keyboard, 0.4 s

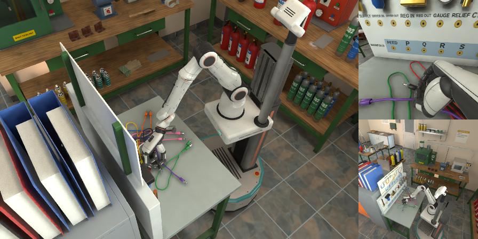R -97 1406 829, 26 83 -49, -87 -1 -48, 0, tips 25 57 153, 26 76 155, 9 62 94, -14 58 84, -30 58 76. Base. Camera 1409, 1 77 64, 100 -1 0

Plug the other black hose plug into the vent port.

> r1 middle 0 1 -4 ring 0 1 -2 little 0 1 -2
